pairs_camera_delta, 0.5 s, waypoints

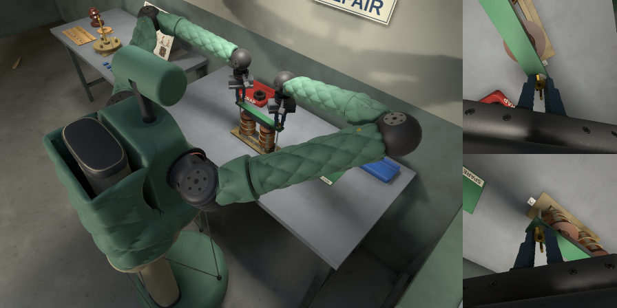R 210 -136 1325, 1 68 73, -100 5 -3, 17. L 43 -264 1445, 1 68 73, -100 4 -2, 16. Base. Camera 1092, -1 -68 -74

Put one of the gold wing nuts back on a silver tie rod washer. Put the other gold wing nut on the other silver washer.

R: position x=-1 y=-2 z=-3 rotation rx=-0.1 ry=+0.3 rz=+0.4 grip=+29 | L: position x=+2 y=-3 z=-2 rotation rx=+0.4 ry=+0.2 rz=-0.4 grip=+30 | base forward=+0 left=+0 turn_left=+0.0
